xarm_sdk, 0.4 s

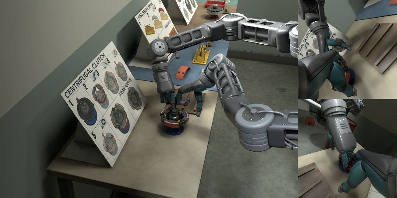R 497 -294 64, -12 2 -99, -8 100 3, 51, tips 15 4 126, 15 94 127, 6 45 64, -10 43 57. L 439 -252 62, 14 27 -95, -89 46 0, 56, tips 15 2 124, 15 -96 125, 6 -43 74, -10 -40 66. Base. Camera 656 793 802, -6 -84 -55, -100 7 1
right.set_servo_cartesian([497.0, -294.1, 63.8, 178.4, -6.8, -175.0])
right.set_gripper_position(451)
right.move_thumb(15.2, 3.7, 125.9)
right.move_index(15.1, 94.5, 126.6)
right.move_middle(6.4, 44.7, 64.2)
right.move_ring(-9.9, 43.0, 56.9)
left.set_servo_cartesian([439.3, -251.6, 62.2, -179.9, 17.7, -117.2])
left.set_gripper_position(498)
left.move_thumb(15.3, 1.7, 124.0)
left.move_index(15.0, -95.6, 125.1)
left.move_middle(6.3, -43.5, 74.4)
left.move_ring(-9.8, -40.2, 66.1)
base.move(0.0, 0.0, 0.0)

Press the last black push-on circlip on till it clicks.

right.set_servo_cartesian([497.2, -290.1, 69.3, 178.4, -6.7, -175.0])
right.set_gripper_position(560)
right.move_thumb(15.2, -6.8, 124.7)
right.move_index(15.1, 100.3, 125.5)
right.move_middle(6.4, 43.6, 73.2)
right.move_ring(-9.8, 40.9, 65.5)
left.set_servo_cartesian([441.5, -247.0, 62.2, -179.8, 18.1, -116.0])
left.set_gripper_position(474)
left.move_index(10.1, -89.0, 125.6)
left.move_middle(6.3, -43.5, 74.5)
left.move_ring(-9.8, -40.2, 65.8)
base.move(0.1, 0.0, 0.0)
